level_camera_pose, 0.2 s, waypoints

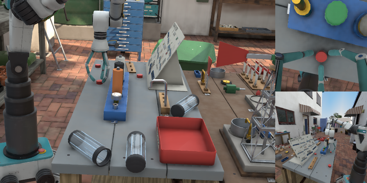R -156 551 1583, 0 100 0, -28 0 -96, 43, tips 0 -29 199, 24 14 199, -23 13 199. Base. Camera 574, 2 36 93, 100 -6 0
R461638646500600500472500404043t500500500i500500500m500500500 B500500500

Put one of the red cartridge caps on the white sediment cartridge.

R461640646500600500472500404038t500501500i499500500m501500500
